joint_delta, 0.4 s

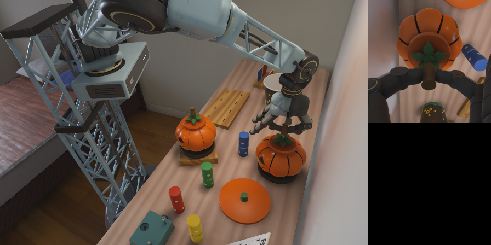R joints 52 65 55 100 -62 50 -133, 725 -145 214, 3 9 -100, -96 29 0, 14, tips 0 -21 157, 30 106 172, 0 16 160, -30 107 171. Torso joints 693. Base. Camera 510 -794 818, -17 75 -64, 99 10 -14

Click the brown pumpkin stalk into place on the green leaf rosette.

R499502498499499498501486t500514492i500503498m500477486r500500500 B500500500
